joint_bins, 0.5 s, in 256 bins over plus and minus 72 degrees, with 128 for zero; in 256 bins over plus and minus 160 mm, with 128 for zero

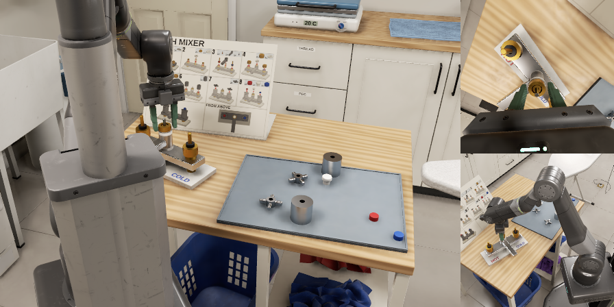R joints 24 39 85 0 56 -21, 490 -268 132, 0 0 -100, -6 -100 0, 43. Torso joints 481. Base. Camera -660 67 737, 78 -36 -51, -42 -91 0

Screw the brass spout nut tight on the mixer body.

128 128 128 128 128 22 99 128 128 128 128
